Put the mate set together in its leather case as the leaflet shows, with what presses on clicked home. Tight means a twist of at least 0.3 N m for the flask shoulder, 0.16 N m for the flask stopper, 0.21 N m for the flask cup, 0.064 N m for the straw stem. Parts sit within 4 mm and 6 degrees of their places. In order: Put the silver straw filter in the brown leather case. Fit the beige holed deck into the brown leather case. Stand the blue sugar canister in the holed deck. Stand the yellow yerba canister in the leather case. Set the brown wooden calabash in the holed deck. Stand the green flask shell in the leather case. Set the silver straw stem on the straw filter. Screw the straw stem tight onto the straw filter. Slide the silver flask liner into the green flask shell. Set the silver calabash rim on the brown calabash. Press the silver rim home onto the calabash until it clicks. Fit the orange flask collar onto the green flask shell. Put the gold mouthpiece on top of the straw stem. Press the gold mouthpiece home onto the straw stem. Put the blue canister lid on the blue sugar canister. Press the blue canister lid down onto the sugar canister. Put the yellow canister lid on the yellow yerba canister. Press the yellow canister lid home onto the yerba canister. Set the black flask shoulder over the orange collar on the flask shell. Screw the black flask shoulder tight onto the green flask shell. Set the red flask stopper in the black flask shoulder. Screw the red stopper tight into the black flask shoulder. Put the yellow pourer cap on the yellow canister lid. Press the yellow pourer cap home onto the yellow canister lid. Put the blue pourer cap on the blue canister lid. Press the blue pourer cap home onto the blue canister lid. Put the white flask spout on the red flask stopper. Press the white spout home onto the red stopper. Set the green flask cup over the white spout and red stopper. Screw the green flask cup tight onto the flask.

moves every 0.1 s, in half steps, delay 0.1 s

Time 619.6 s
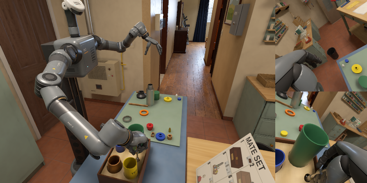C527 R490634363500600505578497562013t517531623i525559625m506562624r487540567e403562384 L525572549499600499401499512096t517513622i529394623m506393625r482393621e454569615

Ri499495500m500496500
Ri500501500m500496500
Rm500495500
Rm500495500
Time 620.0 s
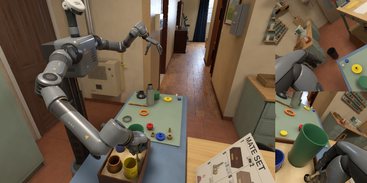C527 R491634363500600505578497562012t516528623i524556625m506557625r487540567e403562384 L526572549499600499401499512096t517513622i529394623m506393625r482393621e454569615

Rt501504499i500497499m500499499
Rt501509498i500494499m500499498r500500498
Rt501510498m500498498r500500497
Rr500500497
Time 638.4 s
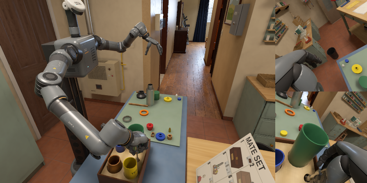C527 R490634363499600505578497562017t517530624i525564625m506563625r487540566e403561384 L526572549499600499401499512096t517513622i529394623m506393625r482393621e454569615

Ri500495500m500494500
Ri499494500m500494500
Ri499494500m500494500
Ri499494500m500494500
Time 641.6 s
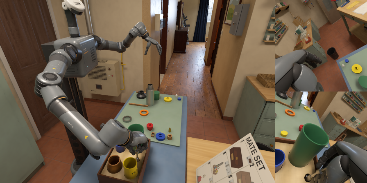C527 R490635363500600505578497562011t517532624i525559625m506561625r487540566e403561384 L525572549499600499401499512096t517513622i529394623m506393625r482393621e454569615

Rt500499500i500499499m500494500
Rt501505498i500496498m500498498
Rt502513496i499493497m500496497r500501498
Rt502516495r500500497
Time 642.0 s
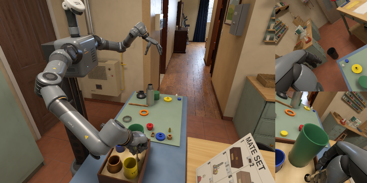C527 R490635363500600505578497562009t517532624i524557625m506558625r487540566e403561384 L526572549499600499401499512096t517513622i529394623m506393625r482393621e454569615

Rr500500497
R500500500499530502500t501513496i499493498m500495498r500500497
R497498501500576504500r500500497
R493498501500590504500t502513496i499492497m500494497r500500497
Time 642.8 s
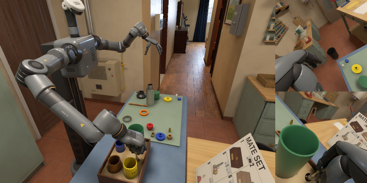C527 R490635364499600505600501491007t516534623i524556624m506558624r487540559e393544382 L525572549499600499401499512096t517513622i529394623m506393625r482393621e454569615

R504498502t502514496i499493498m500494498
Rt501505499i500498499m500498499r500500501
R500500500t500499500i500500499m500501500r500499501
R500502500t500499500i500501500r500499501
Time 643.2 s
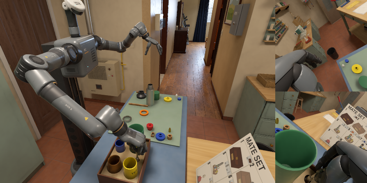C527 R491635364500600506598501481008t516533623i524557625m506559625r487541558e393543382 L526572549499600499401499512096t517513622i529394623m506393625r482393621e454569615

R500502500500496500500t500498500i500501500m500502500
R498500499500472500500t500498500i500502500m500502500
R495498498501446498500t500494500i501508500m500506500r500500502
R491498496500432496500t501494500i501510500m500507500r500500504
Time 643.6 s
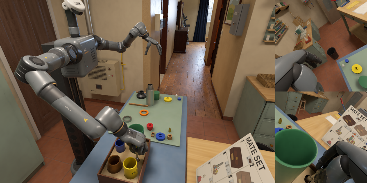C527 R491635364499600506600501496013t516530623i525559625m506561625r487540559e393547382 L526572549499600499401499512096t517513622i529394623m506393625r482393621e454569615

R495498496500418496500t501497500i501507500r500500505
R502500496500402496500r500500505
R506500501500424496500r500500504
R506500505500466500500t500502500i500499500m500499500
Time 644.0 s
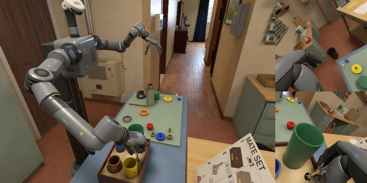C527 R490634363500600506583497556025t517526623i525567625m506568625r487540565e402561384 L525572549499600499401500512096t517513622i529394623m506393625r482393621e454569615

R503500503t500505500i500495500m500495500
R499500502t500505500m500495500
Rt500504500i500495500m500495500
Rt500504500i500495500m500495500
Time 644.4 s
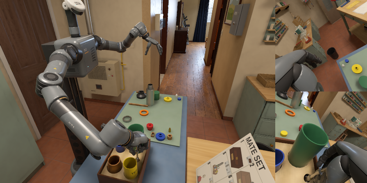C527 R491634363499600505578497563016t517531623i525563625m506563625r487540566e403561384 L526572549499600499401499512096t517513622i529394623m506393625r482393621e454569615

Rt500504500i500495500m500495500
Rt500499500i500495500m500494500
Rt500501500i500498500m500499500
Rt501509498i500497499m500497498r500500499
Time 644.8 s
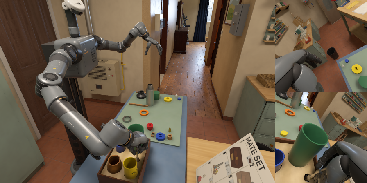C527 R491634363499600505578497562010t517531624i524558625m506558625r487540566e403561384 L526572549499600499401499512096t517513622i529394623m506393625r482393621e454569615

Rt502517495i500495498m500495497r500500497
Rt502520493i499492497m500492496
R499500502501502498500t502518494r500500497
R497502501500534500500i499490497m500490496r500500497
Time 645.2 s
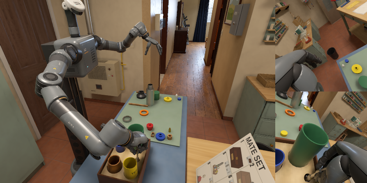C527 R491635363499600505578497562007t517535623i524558625m506558625r487540564e403561384 L526572549499600499401499512096t517513622i529394623m506393625r482393621e454569615

R492502499500580504500r500500497
R491502500500592504500r500500497
R495502502499578502500
R502502501499566502500t502518494m500491496r500501497
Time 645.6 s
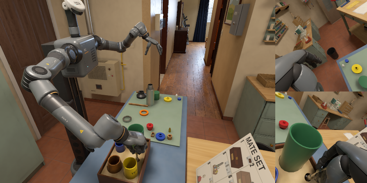C527 R489635363500600506599499514006t517534623i524557625m506558625r487540560e392549382 L525572549499600499401499512096t517513622i529394623m506393625r482393621e454569615

R506502501501556503500
R506502501501532503500
Rt502513496i500494498m500494497
R500502500500502500500t501504499i500498499m500498499
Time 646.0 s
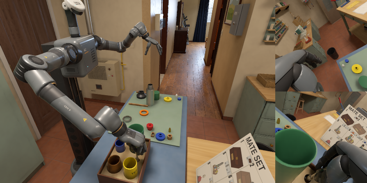C527 R490635364500600506598501481006t516534623i524557625m506558625r487541557e393543382 L526572549499600499401499512096t517513622i529394623m506393625r482393621e454569615

R500504500t500499500i500501500m500501500r500500501
Rt500499500i500501500m500501500
R500504500500492500500t500498500i500502500m500502500
R498502499500468500500t500498500i500503500m500502500
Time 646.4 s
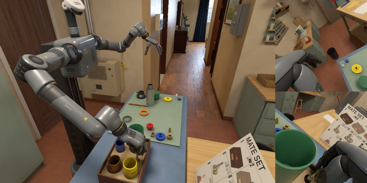C527 R490635364500600506598501480010t516532624i524558625m506559625r487541558e393543382 L525572549499600499401499512096t517513622i529394623m506393625r482393621e454569615

R495498498501444498500t500494500i501508500m500507500r500499502
R493496497500432496500t501493500i501509500m500508500r500499505
R497498497500416496500t501496500i501506500m500505500r500499506
R503500499500402496500r500500505
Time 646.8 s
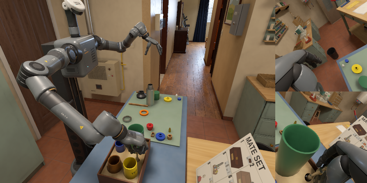C527 R489635363500600506597499525024t516526624i525567625m506567625r487540562e395555382 L525572549499600499401499512096t517513622i529394623m506393625r482393621e454569615

R507500503500428496500r500500503
Rt500503500i500497500m500498500r500500502
R503498503499494502500t500506500i499494500m500494500
R497498501i499494500
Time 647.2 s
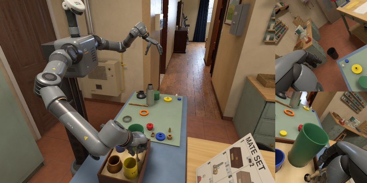C527 R491635363500600506579496562023t517527624i525566625m506566625r487540566e403561384 L526573549499600499401499512096t517513622i529394623m506393625r482393621e454569615

R497500501t500505500i499494500m500494500
R500502500t500505500i499494500m500494500
Rt500505500i499493500m500494500
Rt500499499i499493499m500499499
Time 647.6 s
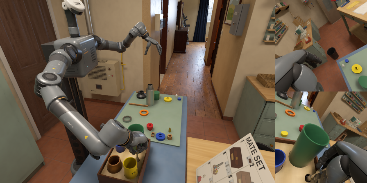C527 R490635363500600505578497562010t517532624i525559625m506559625r487540566e403561384 L525572549499600499401499512096t517513622i529394623m506393625r482393621e454569615

Rt500504499i500497499m500497499
Rt501512496i500496497m500495497r500501498
Rt502517495i500495497m500493497r500500497
Rt502515496r500500497
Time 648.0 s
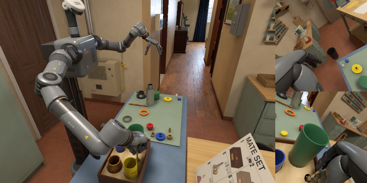C527 R490635363500600505578497562008t517533623i524556624m506558625r487540565e403561384 L526572549499600499401499512096t517513622i529394623m506393625r482393621e454569615

R500500500500504500500i499494498r500500497
R497498501499540502500t501514496m500493497r500500497
R494498499498582504500r500500497
R493498501501590503500t501516494i499492497m500491496r500500497
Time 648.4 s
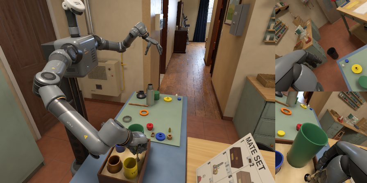C527 R490635363499600505590499544007t517534624i524557624m506558625r487540561e395555382 L526572549499600499401499512096t517513622i529394623m506393625r482393621e454569615

R497498503502576501500t502517494i499491497
R504498502499566502500t502518494m500490496r500501498
R508498501499554502500r500501498
R506498501500530500500
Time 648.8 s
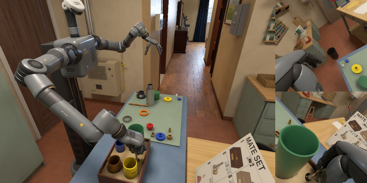C527 R490635364500600505599501489006t517534623i524556625m506558625r487541558e393543382 L525572549499600499401499512096t517513622i529394623m506393625r482393621e454569615

Rt501512496i500494498m500494497
R500500500t500503499i500499499m500499499r500500501
Rt500499500i500501500m500501500
Rt500499500i500501500m500501500
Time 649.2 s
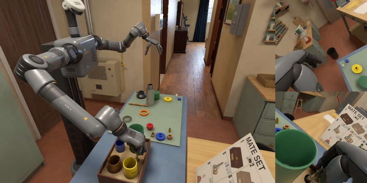C527 R490635364501600505598500481008t516533624i524557625m506559625r487541558e393543382 L526572549499600499401499512096t517513622i529394623m506393625r482393621e454569615

R500500500500492500500t500498500i500502500m500502500
R498500499500466500500t500498500i500502500m500502500
R495498498501442498500t500494500i501508500m500508500r500499502
R493498497502430496500t500494500i501509500m500507499r500499505
